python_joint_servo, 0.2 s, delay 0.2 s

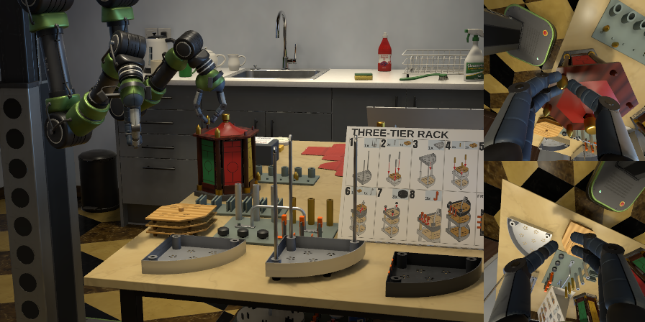R joints 22 3 136 -24 -104 -155, 404 -398 263, 0 0 -100, -49 87 0, 19, tips 0 -18 145, 12 18 147, -12 17 146. L joints -21 -3 136 -23 -102 -151, 411 134 228, -7 -2 -100, 94 33 -7, 6, tips 0 12 145, 12 -12 146, -12 -10 146. Torso joints 686. Base. Camera 1209 -2120 639, -29 93 -22, 96 29 -2
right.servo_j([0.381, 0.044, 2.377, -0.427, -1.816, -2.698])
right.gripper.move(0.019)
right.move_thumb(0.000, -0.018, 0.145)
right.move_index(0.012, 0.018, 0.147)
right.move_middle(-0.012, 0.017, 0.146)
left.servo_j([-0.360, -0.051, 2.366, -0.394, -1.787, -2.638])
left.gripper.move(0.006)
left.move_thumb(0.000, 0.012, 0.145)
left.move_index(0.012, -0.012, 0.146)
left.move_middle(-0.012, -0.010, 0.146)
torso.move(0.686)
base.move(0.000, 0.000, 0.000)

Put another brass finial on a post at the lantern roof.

right.move_middle(-0.012, 0.018, 0.146)
left.servo_j([-0.360, -0.069, 2.349, -0.391, -1.754, -2.625])
left.gripper.move(0.000)
left.move_thumb(0.000, 0.006, 0.141)
left.move_index(0.012, -0.006, 0.144)
left.move_middle(-0.012, -0.005, 0.144)
